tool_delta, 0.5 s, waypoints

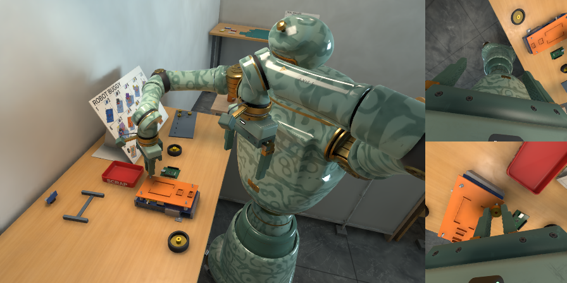R -167 625 693, -1 100 0, -55 0 84, 21. L 106 378 478, 0 100 0, -55 0 84, 110. Base. Camera 728, 5 57 82, 100 -9 0

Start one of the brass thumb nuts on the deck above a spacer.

R498500512500500500480 L500500500 B500500500
